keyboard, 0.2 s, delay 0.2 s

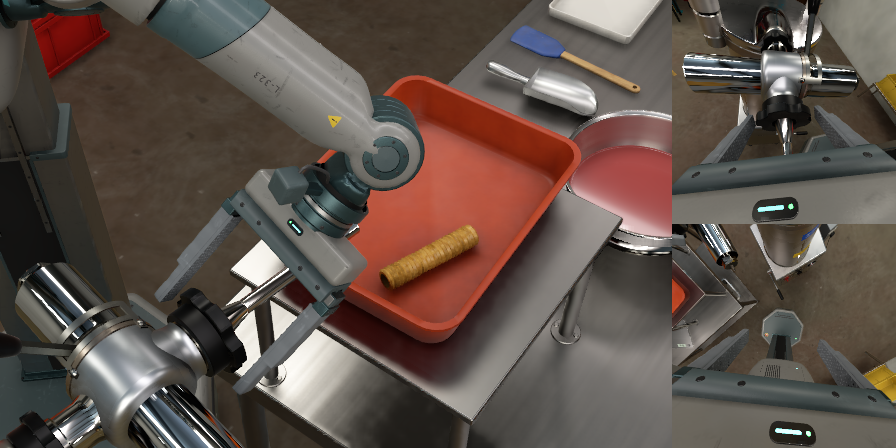R -519 577 724, 0 100 0, -99 0 -11, 128. L -140 798 538, -65 67 -34, -66 -29 70, 110. Camera 944, -1 76 65, 100 2 0

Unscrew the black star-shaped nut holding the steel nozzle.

L> k6 l6
